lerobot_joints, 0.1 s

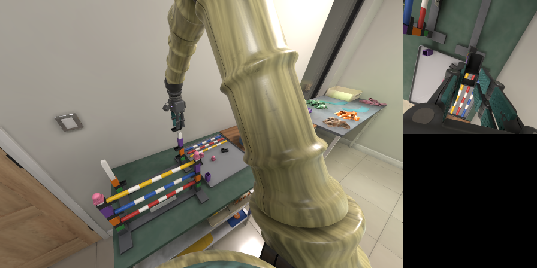R joints 147 -1 -6 96 5 -51 76, 775 -272 343, 0 -1 -100, 99 12 0, 26. Torso joints 678. Base. Camera 126 -44 744, 71 -42 -57, -51 -86 0
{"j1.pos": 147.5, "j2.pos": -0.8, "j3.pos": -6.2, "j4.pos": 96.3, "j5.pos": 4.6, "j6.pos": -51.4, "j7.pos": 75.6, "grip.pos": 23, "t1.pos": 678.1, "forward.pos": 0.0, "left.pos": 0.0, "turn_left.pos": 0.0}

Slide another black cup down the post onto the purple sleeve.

{"j1.pos": 147.3, "j2.pos": -0.9, "j3.pos": -6.1, "j4.pos": 96.7, "j5.pos": 4.9, "j6.pos": -50.8, "j7.pos": 75.9, "grip.pos": 17, "t1.pos": 678.2, "forward.pos": 0.1, "left.pos": 0.0, "turn_left.pos": 0.0}
